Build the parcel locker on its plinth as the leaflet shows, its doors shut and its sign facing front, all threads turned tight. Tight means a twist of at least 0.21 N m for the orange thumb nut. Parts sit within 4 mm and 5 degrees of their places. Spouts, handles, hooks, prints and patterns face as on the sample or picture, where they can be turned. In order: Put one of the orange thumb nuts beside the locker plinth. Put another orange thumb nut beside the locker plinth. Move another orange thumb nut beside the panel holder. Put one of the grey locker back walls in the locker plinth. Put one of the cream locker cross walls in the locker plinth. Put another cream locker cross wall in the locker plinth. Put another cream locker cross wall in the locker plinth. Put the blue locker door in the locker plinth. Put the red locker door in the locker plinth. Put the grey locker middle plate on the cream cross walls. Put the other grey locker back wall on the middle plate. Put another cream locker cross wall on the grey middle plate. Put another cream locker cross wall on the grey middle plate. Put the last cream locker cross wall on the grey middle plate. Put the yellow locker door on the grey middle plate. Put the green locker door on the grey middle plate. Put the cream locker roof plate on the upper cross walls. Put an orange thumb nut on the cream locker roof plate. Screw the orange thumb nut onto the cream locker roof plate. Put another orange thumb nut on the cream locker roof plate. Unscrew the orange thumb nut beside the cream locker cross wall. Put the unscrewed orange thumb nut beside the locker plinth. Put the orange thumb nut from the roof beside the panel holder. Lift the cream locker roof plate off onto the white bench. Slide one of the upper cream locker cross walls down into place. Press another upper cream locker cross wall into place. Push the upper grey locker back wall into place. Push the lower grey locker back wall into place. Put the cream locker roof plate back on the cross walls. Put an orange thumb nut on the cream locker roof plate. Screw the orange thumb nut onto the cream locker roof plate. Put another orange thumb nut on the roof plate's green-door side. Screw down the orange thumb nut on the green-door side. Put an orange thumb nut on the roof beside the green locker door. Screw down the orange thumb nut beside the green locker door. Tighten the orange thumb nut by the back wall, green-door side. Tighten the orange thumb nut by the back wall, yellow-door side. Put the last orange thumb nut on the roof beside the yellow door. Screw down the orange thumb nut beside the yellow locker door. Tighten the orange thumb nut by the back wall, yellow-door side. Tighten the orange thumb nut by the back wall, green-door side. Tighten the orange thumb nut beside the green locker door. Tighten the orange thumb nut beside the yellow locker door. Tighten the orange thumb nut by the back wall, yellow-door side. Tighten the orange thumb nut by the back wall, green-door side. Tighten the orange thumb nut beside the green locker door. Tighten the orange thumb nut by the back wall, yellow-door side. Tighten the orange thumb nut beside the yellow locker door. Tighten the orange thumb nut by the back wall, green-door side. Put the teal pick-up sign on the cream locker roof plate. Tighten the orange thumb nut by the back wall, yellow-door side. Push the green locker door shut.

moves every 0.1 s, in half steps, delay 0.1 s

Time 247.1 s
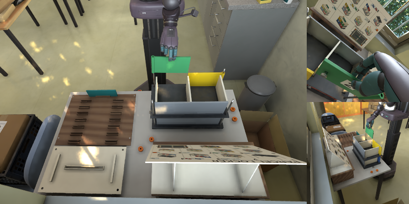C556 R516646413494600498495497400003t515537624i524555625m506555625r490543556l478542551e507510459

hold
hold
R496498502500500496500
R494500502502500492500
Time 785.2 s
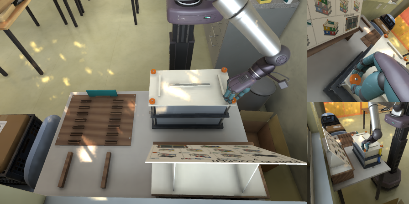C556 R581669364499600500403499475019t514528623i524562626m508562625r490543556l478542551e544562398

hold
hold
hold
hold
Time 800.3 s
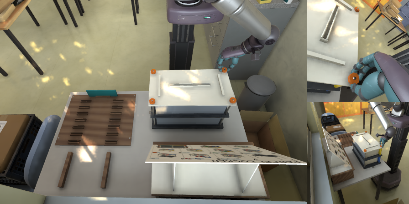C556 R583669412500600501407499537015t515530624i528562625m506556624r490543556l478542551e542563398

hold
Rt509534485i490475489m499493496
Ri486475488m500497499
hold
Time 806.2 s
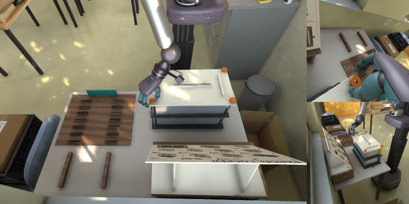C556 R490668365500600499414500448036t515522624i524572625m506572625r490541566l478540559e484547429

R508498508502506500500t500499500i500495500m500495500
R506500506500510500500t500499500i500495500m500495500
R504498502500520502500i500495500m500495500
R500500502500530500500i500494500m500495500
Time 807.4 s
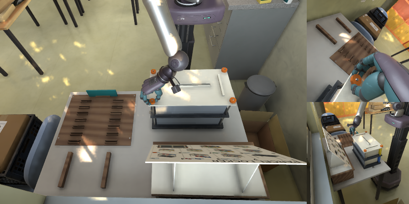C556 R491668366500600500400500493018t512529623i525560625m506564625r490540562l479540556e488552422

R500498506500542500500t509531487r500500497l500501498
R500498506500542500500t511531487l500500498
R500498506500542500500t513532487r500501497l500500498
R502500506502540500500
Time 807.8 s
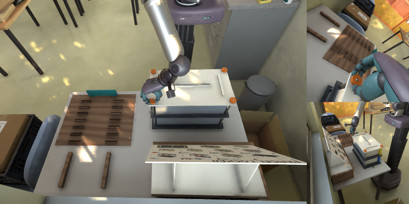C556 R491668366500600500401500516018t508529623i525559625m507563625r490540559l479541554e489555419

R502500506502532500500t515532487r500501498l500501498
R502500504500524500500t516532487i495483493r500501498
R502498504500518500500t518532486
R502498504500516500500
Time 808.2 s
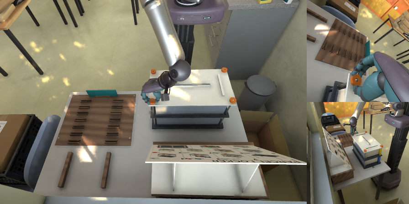C556 R491668366500600500405500532017t507529623i525559625m507563625r490542557l478541551e490557418

R502500504500516500500t520533486m498480490r499501499
R502500504500516498500
hold
hold
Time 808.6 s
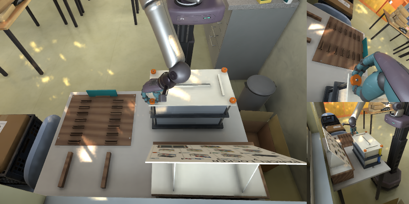C556 R491668366500600500408500540018t517528624i524559625m509563625r490542556l478542551e490558417

hold
R502498502500500500500t508533486m496479490r500501500
hold
hold
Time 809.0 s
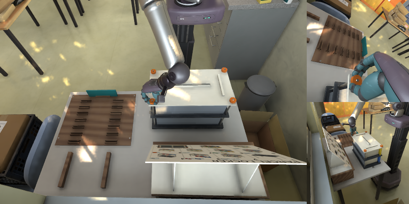C556 R490668366500600500409500541017t517528624i523558625m506563625r490543556l478542551e490558417

Ri498485494m501480491
hold
Rt505522492i498490496m501487494
Rt500505499i498498499m497496498
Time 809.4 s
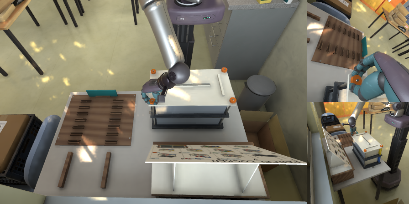C556 R491668366500600500409500540017t518528624i525558625m508563626r490543556l478542551e490558417

Rt499498500i499501500m497501500
Rt500496500i499503500m498503500
Rt500494500i500508500m499506500r500499501l500500501
Rt499495500i500511500m500507499r500498503
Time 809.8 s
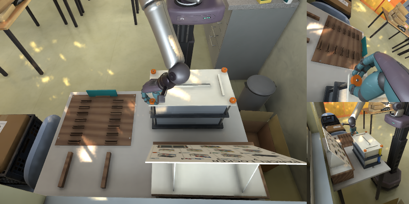C556 R491668366500600500409500541026t517524624i523563625m504567626r490543556l478542551e490558417

Rt499498501i500510500m501504500r501497504l501498505
Rt499501500i500505500m502501500r500499506l500499503
R500490502i500501500r500499504l501497504
R500468504500502500500t499501500i500499500l501498503
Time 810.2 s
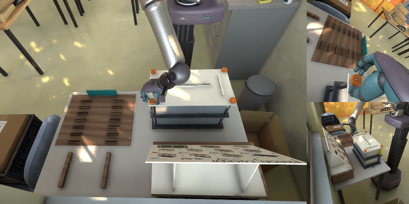C556 R491668366500600500409500541034t516523624i524572625m506571625r490540562l478540555e490558417

R492448512500500500500r500500502l501499503
R472452525500490500500i500499500r500500502
R449470539500478500500r500500502
R437492547500464500500r500500502l500500501
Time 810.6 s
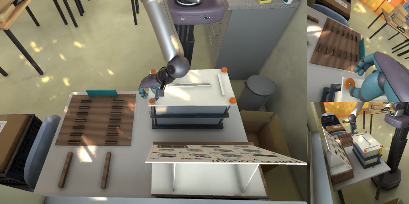C556 R487661369500600500407500537033t515523624i524570625m506570625r490540564l479539558e488551422

R433506547500456500500l500500501
R435518547500452500500
R435524547500450500500
R435528549500450500500
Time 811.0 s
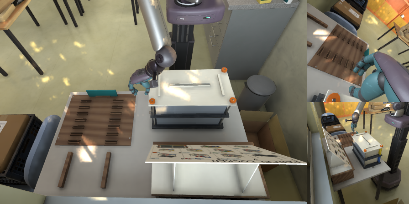C556 R476664376500600500401500511033t515523624i524570625m506570625r490540566l479539559e482546431

R435530549500450500500e461492557
R433532551500452500500
R431534551498452500500
R431536553498450500500
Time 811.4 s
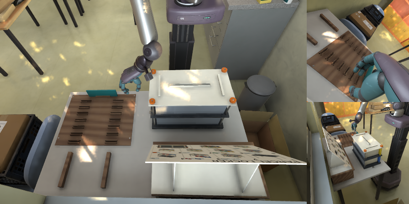C556 R464669384500600500402500482033t515523624i524570625m506570625r490540566l479539559e476545441

R431536553498450500500
R431538553500450500500e457518567
R429540553500450500500e453526573
R429540553500450502500e450534581
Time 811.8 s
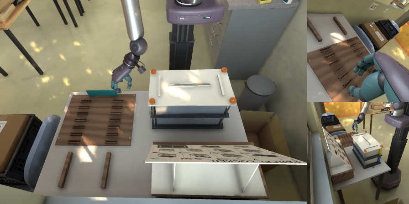C556 R452676393501600500411501455033t515523624i524570625m506570625r490540566l479539559e469548452

R427540553498450502500
R429540553498452500500
R429542553500452500500
R429542553500452500500
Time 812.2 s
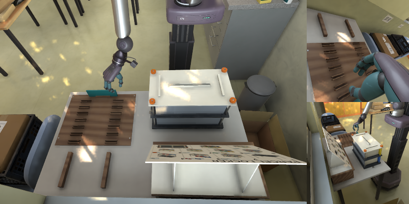C556 R440683401500600500427500431033t515523624i524570625m506570625r490540566l479539559e461554466

R429544553500450500500
R431544553498450500500
R431544551498450500500
R433544551498450502500
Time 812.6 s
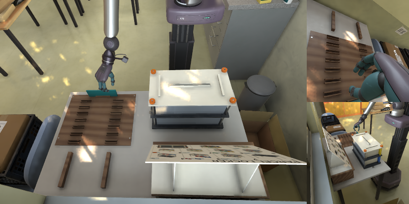C556 R428691410501600500451501413033t515523624i524570625m506570625r490540566l479539559e456566482

R433544549500450502500
R435546549500450502500
R435548547500452500500
R439550545498454500500
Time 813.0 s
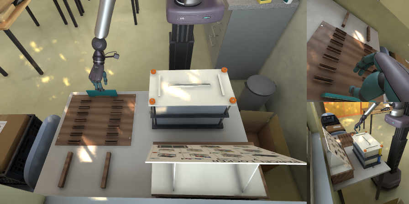C556 R416699418500600501478500402033t515523624i524570625m506570625r490540566l479539559e454583495

R443552543498458500500e502596510
R455554535500472500500e502584494
R468550525e502566486
R484534514e502540490
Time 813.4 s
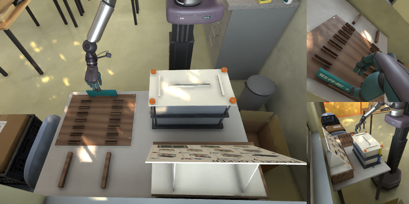C556 R408708424500600500497500400033t515523624i524570625m506570625r490540566l479539559e454597495

hold
hold
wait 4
R502498498
hold
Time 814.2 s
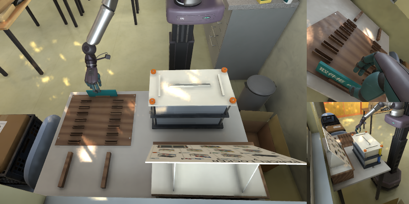C556 R407710425500600500497500400033t515523624i524570625m506570625r490540566l479539559e454600495

hold
hold
R504508502t500502500i500499500m500497500
R504520502498500500500t500505500i500491500m500495500
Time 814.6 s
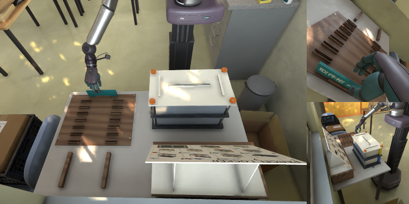C556 R407710424500600500497500400032t515523624i524570625m506570625r490540566l479539559e454600495

R504526502m500495500
R504528500t500505500i500496500m500495500
R504526500t500504500i500497500m500495500
R502522500t500504500
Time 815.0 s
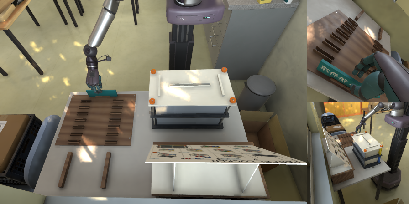C556 R407715424500600500497500400019t515529624i524563625m506563626r490540566l479539559e455604494

R502516500t500502499i500499500m500498499
Rt501513496i499493498m500493497r500500498l500501499
Rt500504499i500498499m500497499r500500501l501500500
Rt501511497i499494498m500494498r500500498l501501498
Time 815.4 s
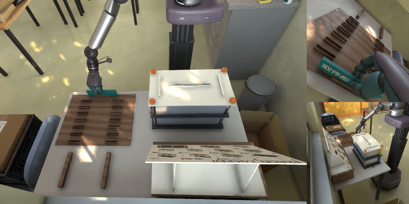C556 R407717424500600500497500400006t516537622i523558624m506558624r490540565l479539559e455606493

Rt501511496i499495498m500495498r500500497l501500497
Rr500500497
Rt500508497i499496499r500500497l500500498
Rt500507498r500500497l500500498
R502482500t500506498l500501498
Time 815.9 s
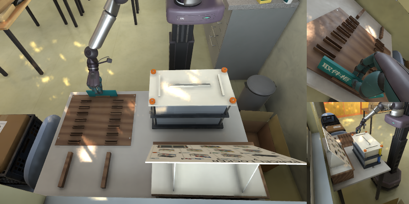C556 R407717424500600499497499400004t516539622i523557624m506557624r490540562l479539556e455606493

R502456500r500500497l501501498
R502420500i500496499m500496499r500501497l500501498
R504388500
R510368498
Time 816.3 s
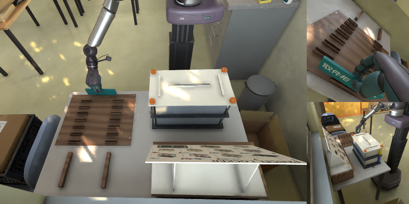C556 R407709424500600499497499400004t516538622i523557624m506557624r490541558l479541553e454597496

R518358496m499495498r500501498l500501498
R532358493
R546362489
R560370483m500496498r499502499
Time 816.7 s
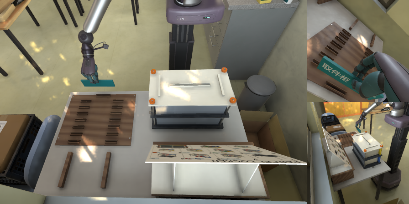C556 R410686423500600499497499400004t516538622i523557624m506556624r490542556l478542551e456575500

R574378479
R591388474
R603400470500500500500
R613414468
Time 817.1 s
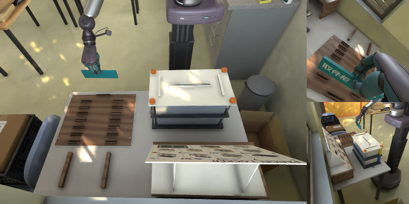C556 R423665420500600499497499400004t516538622i523557624m506556624r490543556l478542551e462555501

R621428466500500502500
R629440464
R633450462500500502500
R637460463502500502500
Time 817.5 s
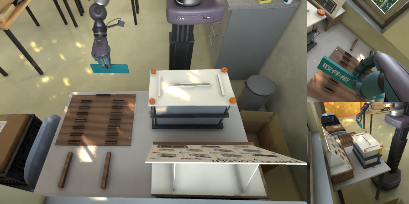C556 R443653414498600499496499400004t516538622i523557624m506556624r490543556l478542551e470539498

R637468461
R641476461500500502500
R641482461
R641488461
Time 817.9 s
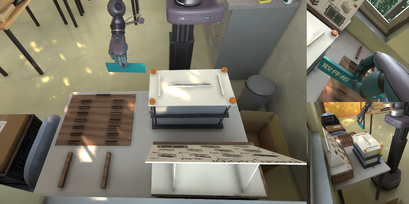C556 R463649408497600500496500400004t516538622i523557624m506556624r490543556l478542551e476531492

R639490461500500502500
R639492461
R637494463
R637494463
